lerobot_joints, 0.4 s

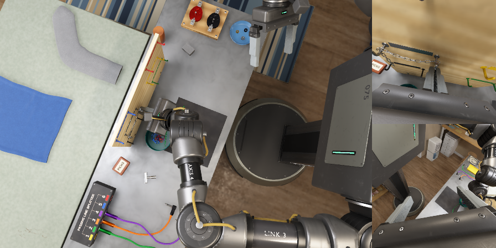R joints 85 51 -49 133 -64 40 -121, 344 -133 392, -25 73 -63, 74 57 37, 110. L joints 90 13 -111 92 -47 -46 -30, 677 52 142, 75 -13 -65, -17 -99 0, 4. Torso joints 817. Base. Camera 513 142 1088, 1 -8 -100, -98 -20 0
{"right_j1.pos": 85.2, "right_j2.pos": 51.1, "right_j3.pos": -48.9, "right_j4.pos": 133.4, "right_j5.pos": -64.5, "right_j6.pos": 39.5, "right_j7.pos": -120.9, "right_grip.pos": 100, "left_j1.pos": 90.0, "left_j2.pos": 12.7, "left_j3.pos": -110.6, "left_j4.pos": 91.8, "left_j5.pos": -46.9, "left_j6.pos": -45.6, "left_j7.pos": -30.3, "left_grip.pos": 3, "t1.pos": 817.4, "forward.pos": 0.0, "left.pos": 0.0, "turn_left.pos": 0.0}

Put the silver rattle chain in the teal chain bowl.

{"right_j1.pos": 85.7, "right_j2.pos": 51.0, "right_j3.pos": -48.6, "right_j4.pos": 133.2, "right_j5.pos": -64.5, "right_j6.pos": 40.0, "right_j7.pos": -120.4, "right_grip.pos": 100, "left_j1.pos": 94.9, "left_j2.pos": 14.7, "left_j3.pos": -108.6, "left_j4.pos": 101.6, "left_j5.pos": -56.9, "left_j6.pos": -45.5, "left_j7.pos": -19.9, "left_grip.pos": 0, "t1.pos": 812.9, "forward.pos": 0.0, "left.pos": 0.0, "turn_left.pos": 0.0}
